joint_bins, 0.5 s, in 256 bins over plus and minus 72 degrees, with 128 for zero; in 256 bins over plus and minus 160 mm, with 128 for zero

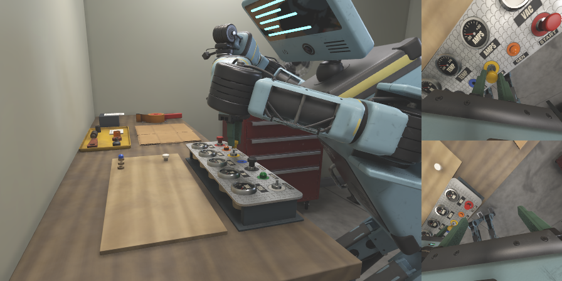R joints 157 58 -87 102 -65 115 -117, 448 -324 1077, 0 0 -100, -22 -98 0, 110. L joints 138 1 -86 96 105 -93 61, 403 -80 929, 0 1 -100, -56 -83 -1, 24. Torso joints 297. Base. Camera 398 831 1152, 9 -97 -24, -100 -9 0

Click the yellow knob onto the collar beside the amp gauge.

128 128 128 128 128 128 128 255 125 129 126 130 124 131 129 2 128 128 128 128
